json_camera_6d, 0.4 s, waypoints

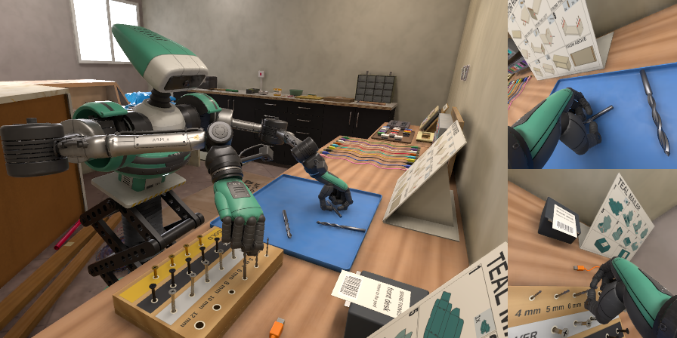R -17 155 565, -7 98 21, 49 21 -84, 0, tips 18 36 106, 19 52 108, 6 44 66, -10 42 59, -22 41 53. L 251 134 965, -2 97 26, -99 2 -15, 6, tips 17 -32 106, 18 -62 107, 6 -43 75, -10 -40 66, -22 -39 59. Base. Camera 426, 4 -95 -32
{"right": {"position": [-0.017, 0.155, 0.565], "rotation": [0.867, -0.045, 0.497, 0.495, 0.213, -0.843], "gripper": 0.000, "thumb": [0.018, 0.036, 0.106], "index": [0.019, 0.052, 0.108], "middle": [0.006, 0.044, 0.066], "ring": [-0.010, 0.042, 0.059], "little": [-0.022, 0.041, 0.053]}, "left": {"position": [0.251, 0.134, 0.965], "rotation": [0.147, 0.259, -0.955, -0.989, 0.018, -0.148], "gripper": 0.006, "thumb": [0.017, -0.032, 0.106], "index": [0.018, -0.062, 0.107], "middle": [0.006, -0.043, 0.075], "ring": [-0.010, -0.040, 0.066], "little": [-0.022, -0.039, 0.059]}, "base": [0.000, 0.000, 0.000]}

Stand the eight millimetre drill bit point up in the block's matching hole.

{"right": {"position": [-0.018, 0.173, 0.570], "rotation": [0.866, -0.045, 0.497, 0.495, 0.214, -0.842], "gripper": 0.000, "thumb": [0.019, 0.040, 0.105], "index": [0.020, 0.047, 0.105], "middle": [0.006, 0.045, 0.064], "ring": [-0.010, 0.043, 0.057], "little": [-0.022, 0.041, 0.051]}, "left": {"position": [0.251, 0.137, 0.967], "rotation": [0.146, 0.262, -0.954, -0.989, 0.014, -0.148], "gripper": 0.000, "thumb": [0.017, -0.036, 0.106], "index": [0.018, -0.057, 0.107], "middle": [0.006, -0.043, 0.075], "ring": [-0.010, -0.040, 0.067], "little": [-0.021, -0.039, 0.059]}, "base": [0.000, 0.000, 0.000]}
